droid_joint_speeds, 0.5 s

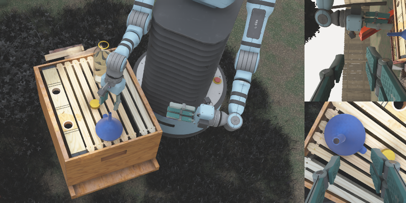R joints 36 -5 64 -6 -95 -166, 496 -181 548, 10 -3 -100, -20 -98 1, 50. L joints 32 9 36 103 -85 -22, 485 69 653, 24 -97 5, 2 -5 -100, 36. Torso joints 113. Camera 1359 176 1909, -57 -12 -82, -37 92 12

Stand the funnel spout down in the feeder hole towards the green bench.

[0.07, -0.14, 0.13, -0.16, -0.02, 0.04, 0.59, 0.00, 0.00, 0.00, 0.00, 0.00, 0.00, 0.70, 0.000]
